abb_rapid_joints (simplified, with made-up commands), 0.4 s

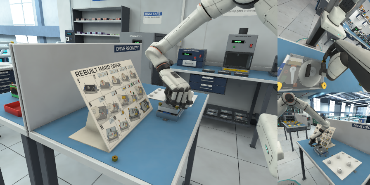R joints 11 40 89 -30 109 151, 513 -88 54, -3 2 -100, -95 32 3, 5, tips 23 48 154, 25 85 157, 9 63 89, -14 60 80, -31 60 72. Torso joints 590. Base. Camera 341 657 369, 43 -85 -31, -88 -47 4
MoveAbsJ [11.0,40.2,88.8,-29.6,108.6,150.9], v10, fine, tool0;
g_MoveTo 4.5;
Set_thumb [23.3,48.3,154.2];
Set_index [25.3,85.2,156.5];
Set_middle [8.8,63.1,88.9];
Set_ring [-14.1,60.3,79.6];
Set_little [-31.2,59.6,72.0];
Set_torso [590.3];
Set_base [0.0,0.0,0.0];

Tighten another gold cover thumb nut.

MoveAbsJ [-0.5,34.1,99.2,-49.1,97.5,127.5], v200, fine, tool0;
g_MoveTo 7.9;
Set_thumb [23.2,46.0,154.3];
Set_index [25.3,87.2,156.5];
Set_middle [8.8,62.1,92.9];
Set_ring [-14.1,59.3,81.6];
Set_little [-31.2,58.6,74.0];
Set_base [0.1,-0.1,0.0];
